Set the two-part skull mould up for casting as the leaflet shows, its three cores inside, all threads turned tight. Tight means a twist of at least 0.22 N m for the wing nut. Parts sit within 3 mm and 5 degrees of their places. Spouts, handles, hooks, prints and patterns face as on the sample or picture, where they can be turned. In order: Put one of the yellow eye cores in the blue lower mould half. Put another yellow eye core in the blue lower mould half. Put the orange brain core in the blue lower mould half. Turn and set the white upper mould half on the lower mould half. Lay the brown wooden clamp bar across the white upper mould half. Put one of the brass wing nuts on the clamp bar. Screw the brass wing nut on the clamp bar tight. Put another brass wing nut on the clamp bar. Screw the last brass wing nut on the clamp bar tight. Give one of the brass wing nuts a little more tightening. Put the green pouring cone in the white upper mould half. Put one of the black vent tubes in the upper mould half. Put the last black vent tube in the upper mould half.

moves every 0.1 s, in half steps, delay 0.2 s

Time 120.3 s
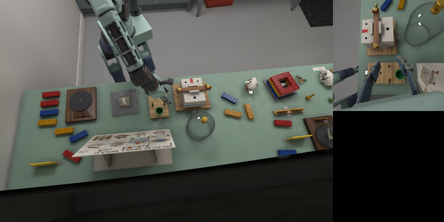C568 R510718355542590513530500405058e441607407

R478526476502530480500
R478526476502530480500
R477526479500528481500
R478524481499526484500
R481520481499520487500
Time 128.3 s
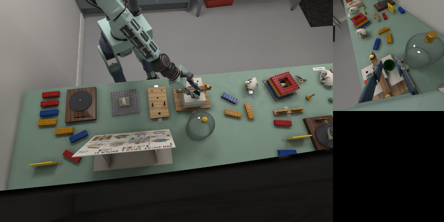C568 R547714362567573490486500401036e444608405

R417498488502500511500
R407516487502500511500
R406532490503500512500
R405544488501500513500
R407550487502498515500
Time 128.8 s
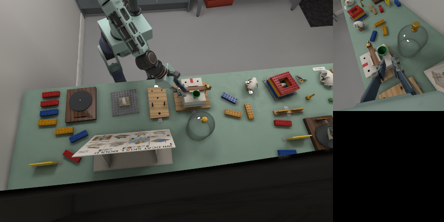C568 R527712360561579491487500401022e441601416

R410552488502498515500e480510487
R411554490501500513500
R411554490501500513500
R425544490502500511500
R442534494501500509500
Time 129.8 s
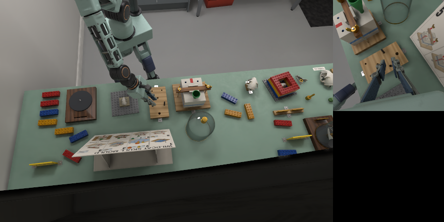C568 R490733356547588494487500401022e431605411

hold
hold
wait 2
R500512500
R500526500
R499536498
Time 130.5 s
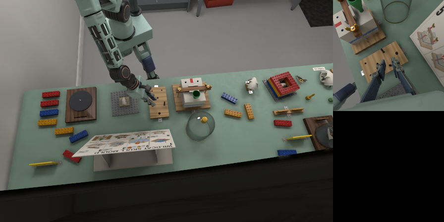C568 R490733356546588494488500401022e432605411

R500538500
R500534500500502500500
R500524500
R498512501
R500504500
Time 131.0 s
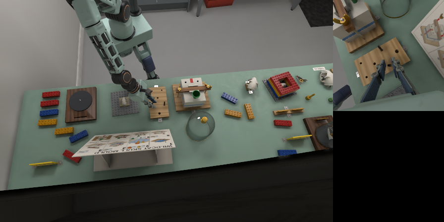C568 R490742356547588494487500401022e430610404

R500500500
R500500500500500500485
hold
hold
hold
hold
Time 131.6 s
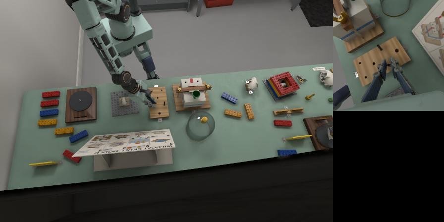C568 R490743356547588494487500401010e430611403

hold
R500486500
R503470501
R511460507
R524454516
R543448532
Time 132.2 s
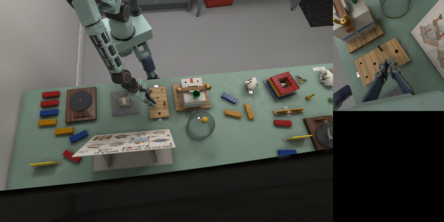C568 R490740356547588494487500401007e430609405

R563442548
R574442558e537462559
R578444560e535466560
R579452562500498500500e535472556
R583460561
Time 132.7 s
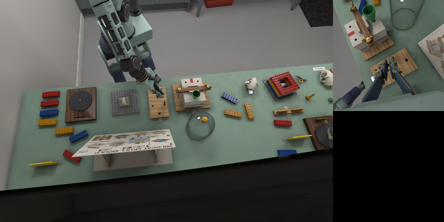C568 R503726365546588494487500401007e439599419

R588472561
R590482557
R584496547
R571506534
R549510521
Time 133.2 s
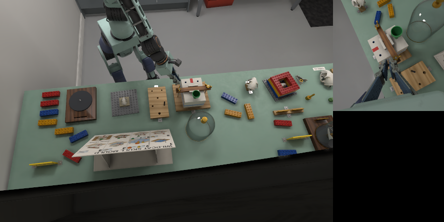C568 R526716381546589494487500401007e449594431

R531506511
R514502503
hold
hold
hold
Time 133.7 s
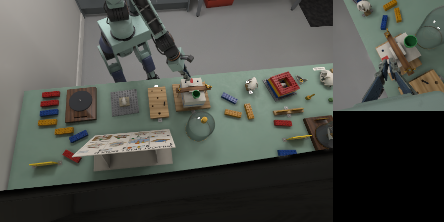C568 R538718386546588494487500401007e455595429

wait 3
R498506501
R497512499498502501500
R497516499
R500516500500500500500
R500516500
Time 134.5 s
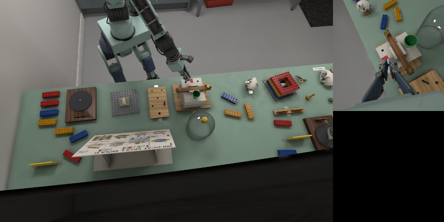C568 R537719386546588493487499401007e455596428

R500514500
R500514500
R500512500
hold
hold
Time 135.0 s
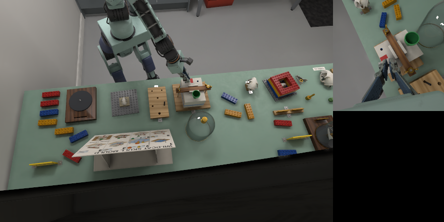C568 R538723386546588493487499401007e456597425

R500502500500500500511
hold
hold
hold
hold
hold
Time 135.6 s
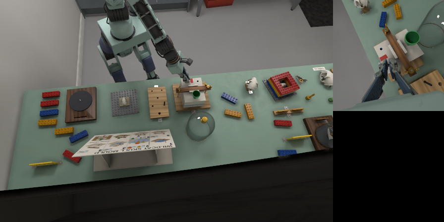C568 R538724386546588493487499401008e456597424

hold
hold
hold
hold
hold
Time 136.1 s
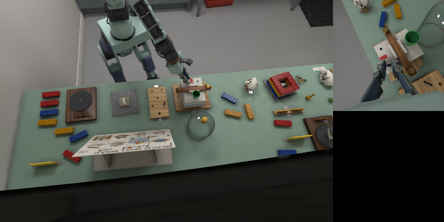C568 R538724386546588493487499401019e456597424

hold
hold
hold
hold
hold
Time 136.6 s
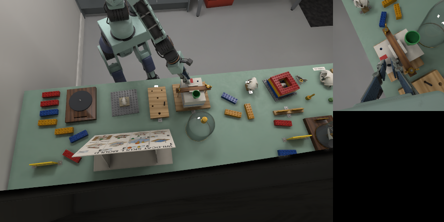C568 R538724386546588493487499401019e456597424

hold
R500488500
R500474500
R498462501
R499456498500500500504
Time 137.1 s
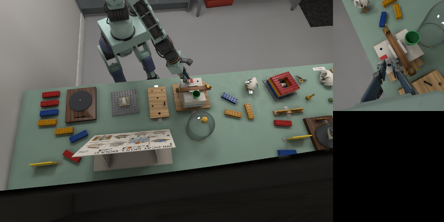C568 R538723386546588493487499401019e456597425

R496456482499498498500
R491462463500494496500
R479472440499490491500e469506472
R467484429500488488500e459514453
R454498427500488486500
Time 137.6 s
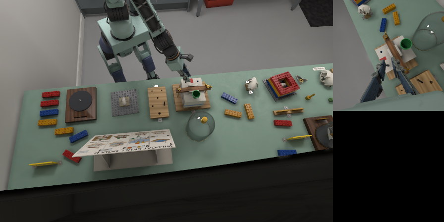C568 R536712382548588494489499401023e453594431

R445516438500486486500
R435534449499486487500
R431548458501486487500
R430560464501486487500
R436564469500486486500
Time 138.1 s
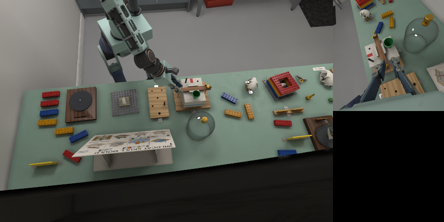C568 R523714366558582500501499400023e440600417

R448560478500488488500
R464552487500492493500
R479540492501496497500
R487524494500498500500
R493510497
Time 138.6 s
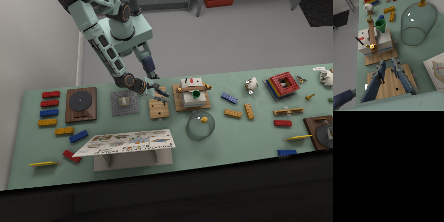C568 R508729359566575508512500401023e424614400

hold
hold
hold
hold
hold
hold
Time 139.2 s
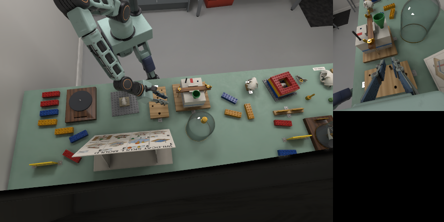C568 R507732358566574509513500401023e423616398

R500514500
R501526502
R501536502
R500540500e485532476
R500536500e486532478
R499526498e492522484
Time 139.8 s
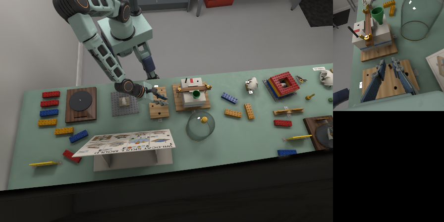C568 R507738358566574509513500401023e423619396

R500514500e497510492
Re501502497
hold
R500500500500500500485
hold
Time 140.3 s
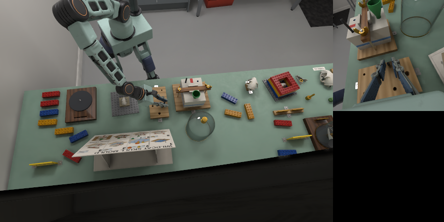C568 R507743358566574509513500401023e421624392

hold
hold
hold
hold
R500486500
R501470502
